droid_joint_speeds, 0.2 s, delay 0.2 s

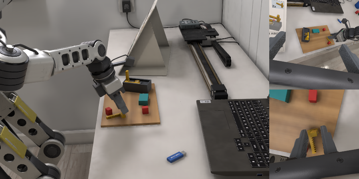R joints 63 61 -84 115 -123 64 41, 442 -228 784, 33 11 -94, 31 -95 0, 27. L joints 76 64 -45 142 -98 69 52, 374 113 1092, 58 -57 -58, -55 -80 24, 110. Torso joints 356. Base. Camera 419 -1223 1324, 6 90 -44, 99 -9 -5

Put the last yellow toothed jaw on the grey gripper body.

[0.00, 0.00, 0.00, 0.00, 0.01, 0.01, 0.00, 1.00, 0.00, 0.00, 0.00, 0.00, 0.00, 0.00, 0.00, 0.00, 0.000, 0.000, 0.000, 0.00]
